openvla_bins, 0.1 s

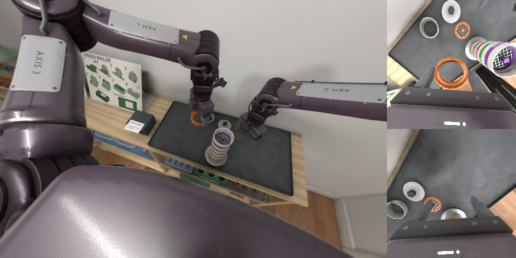R 251 33 637, 0 54 84, 44 76 -48, 95. L 30 -55 568, 0 53 85, 42 77 -48, 80. Base. Camera 671, 0 -53 -85

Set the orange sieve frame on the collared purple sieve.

133 132 138 128 126 125 221 138 131 115 128 128 128 165 128 128 128
